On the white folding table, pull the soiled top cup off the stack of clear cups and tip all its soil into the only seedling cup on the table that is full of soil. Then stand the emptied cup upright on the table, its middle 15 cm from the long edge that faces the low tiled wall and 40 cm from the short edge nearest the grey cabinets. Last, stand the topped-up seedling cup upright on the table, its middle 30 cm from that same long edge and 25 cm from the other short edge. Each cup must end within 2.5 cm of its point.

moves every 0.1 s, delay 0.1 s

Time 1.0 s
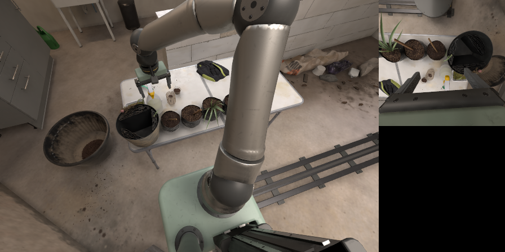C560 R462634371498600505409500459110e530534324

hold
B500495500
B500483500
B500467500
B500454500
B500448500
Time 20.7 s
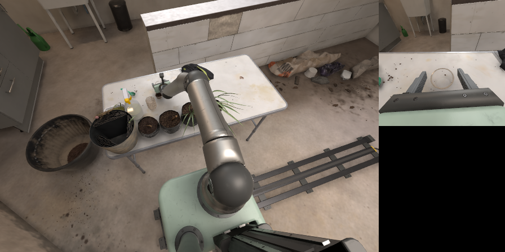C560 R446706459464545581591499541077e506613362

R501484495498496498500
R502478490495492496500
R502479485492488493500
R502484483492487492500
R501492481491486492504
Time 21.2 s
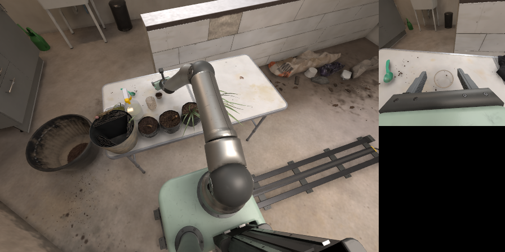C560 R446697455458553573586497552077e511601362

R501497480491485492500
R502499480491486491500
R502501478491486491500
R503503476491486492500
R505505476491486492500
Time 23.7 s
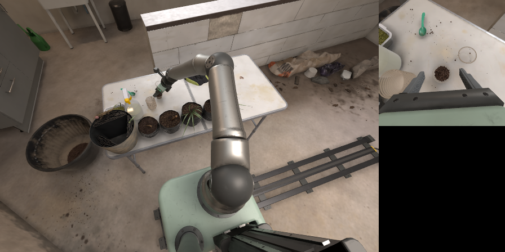C560 R448700432452583527548499588087e525595363

R494521502500494499495
R496518502
R498512501501499500500
R499506500
hold
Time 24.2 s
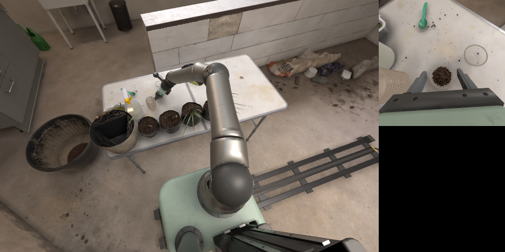C560 R446709433451584524541498591075e524607364

hold
R500500500500500500478
hold
hold
hold
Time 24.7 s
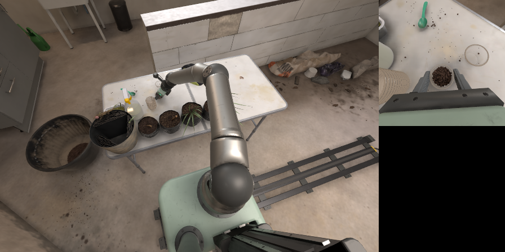C560 R446710433451584524541498591057e524607364

R500499500
R501494500500500500495
R502488500
R503481501
R504478500
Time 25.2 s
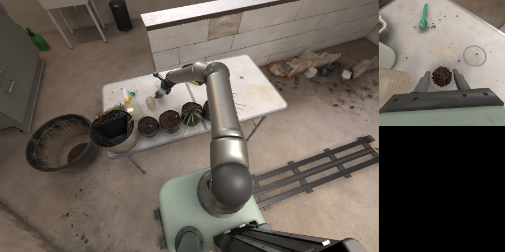C560 R447707433451584524541498591055e524604364

R504480501
R503487500
R501494500
R500498500
hold
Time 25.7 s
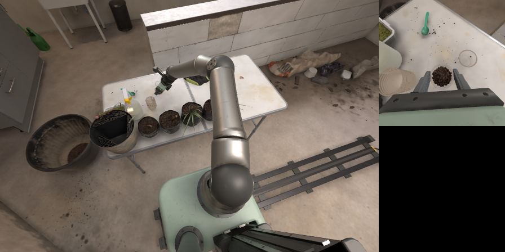C560 R448699433451584524541498591055e527598363

hold
R507498504500502500500
R516496510500505500500
R528492517500508500500
R537490522500511500500
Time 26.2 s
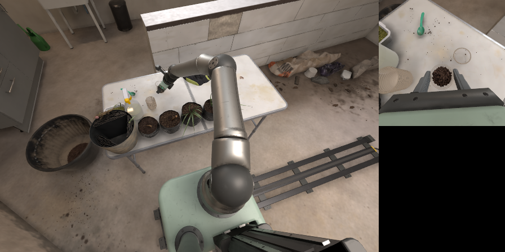C560 R453697436452584527546498589055e528597363

R544489524500513500500
R547489524500514500500
R549490524500514500500
R551491523500514500500
R551493520500514500500
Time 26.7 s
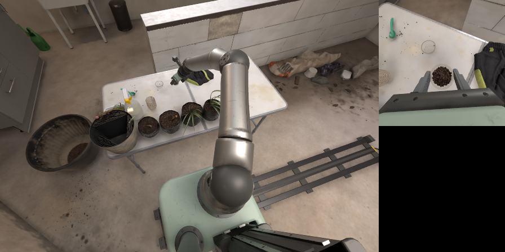C560 R479692449460584538567498574055e537591361

R552495518500514500500
R553497516500515500500
R553498514501515500500
R554499512501514500500
R554500510500514499500
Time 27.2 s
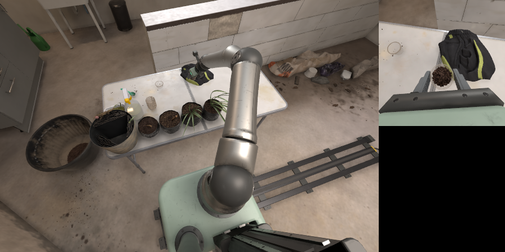C560 R508689457472583548585498553055e546588359

R555501508500514499500
R554502506500514500500
R556503504500514500500
R555503502500514500500
R554504503500514500500
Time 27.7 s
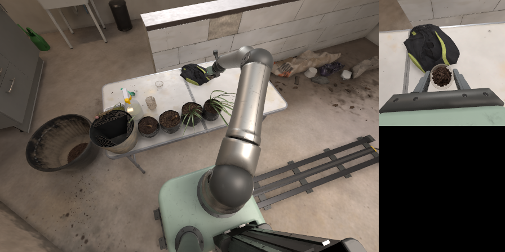C560 R539691460486583553596498528055e554587356

R554504504500514500500
R555504504500514499500
R556504504500514499500
R555505503500514500500
R553508502500513500500
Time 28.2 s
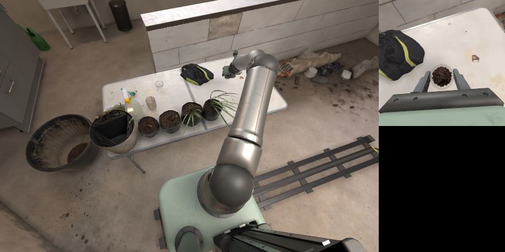C560 R570693462501584555600498502055e560591355

R544519502500511500500
R532529502501509500500
R517531501501505499500
R505526500
R500519499
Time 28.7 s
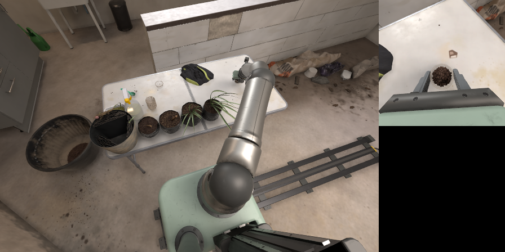C560 R588705462510583555599498486055e564606356

R500511499
R500505500
hold
hold
hold
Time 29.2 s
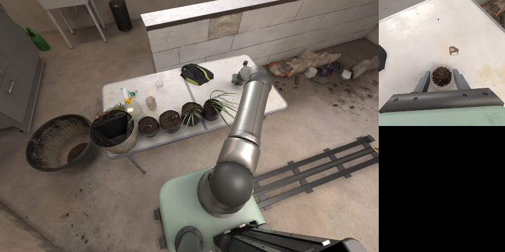C560 R588710462510583555599498486055e563611356

hold
hold
hold
R500500500500500500527
hold
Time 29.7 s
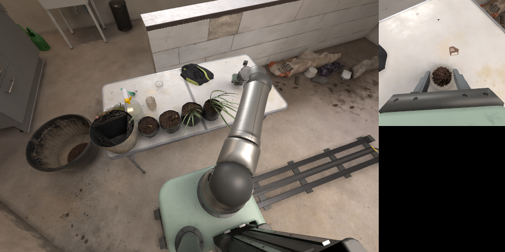C560 R588710462510583555599498486056e563611356

hold
hold
R499498499
R499493497
R499485494
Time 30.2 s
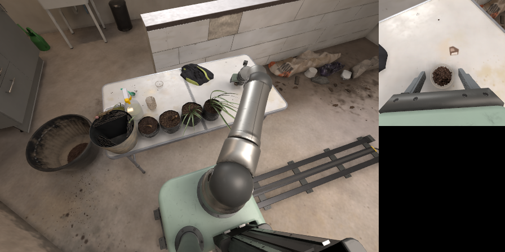C560 R587709462510583555599498486082e563610356

R499476490
R499469487
R499463485
R498462485
R497464487
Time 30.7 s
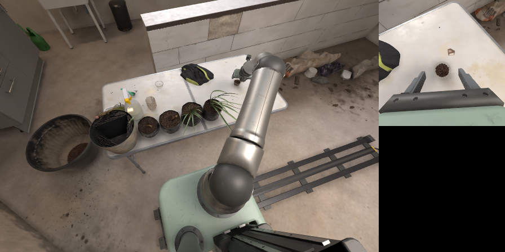C560 R587693455510583555599498486082e565591353

R498471490
R499480493
R499489496
R500495498
hold
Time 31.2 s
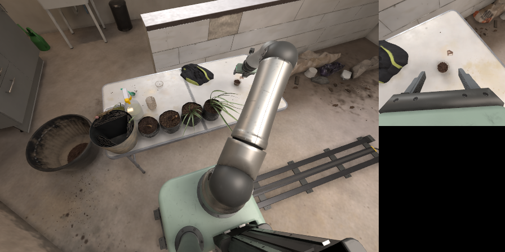C560 R586681451510583555599498486082e564577349

hold
hold
hold
hold
hold
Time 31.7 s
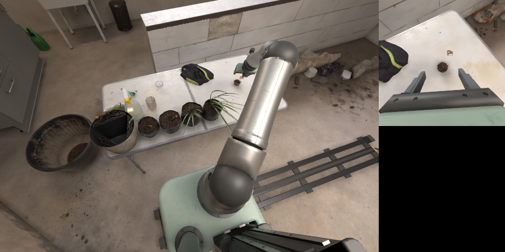C560 R586681451510583555599498486082e564576348

hold
hold
hold
hold
hold
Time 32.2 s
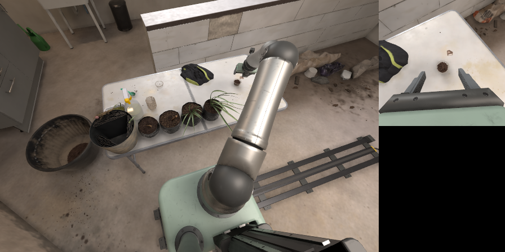C560 R586681451510583555599498486082e564576348

done
